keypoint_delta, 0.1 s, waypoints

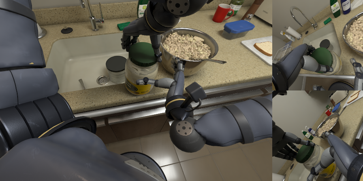R 62 281 287, -65 12 75, 76 5 65, 96, tips 15 -36 106, 21 130 107, 4 131 108, -12 130 105, -31 125 83. L 22 247 317, -2 100 2, 55 3 -84, 86, tips 45 -1 123, 14 -104 123, -3 -100 124, -14 -92 122, -28 -93 108. Camera 1346, 0 82 57, 100 0 0

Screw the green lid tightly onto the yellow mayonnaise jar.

R501500500t500500500i500500500m500500500r500500500l500499501 L502500499492500512508501488t493461500i502526503m503512501r501503500
